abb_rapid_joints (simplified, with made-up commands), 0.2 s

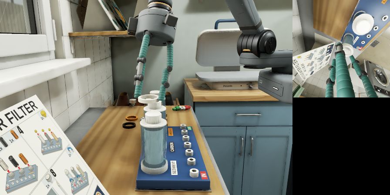R joints -15 -20 29 83 1 57 34, 587 372 1075, 16 36 -92, -37 -84 -39, 64. Torso joints 793. Base. Camera 540 948 1207, 8 -97 -24, -100 -7 -3
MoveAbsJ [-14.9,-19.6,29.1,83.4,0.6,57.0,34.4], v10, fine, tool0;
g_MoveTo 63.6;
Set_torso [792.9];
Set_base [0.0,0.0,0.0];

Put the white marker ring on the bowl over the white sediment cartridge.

MoveAbsJ [-15.1,-21.4,32.6,79.4,3.2,58.7,26.0], v200, fine, tool0;
g_MoveTo 51.7;
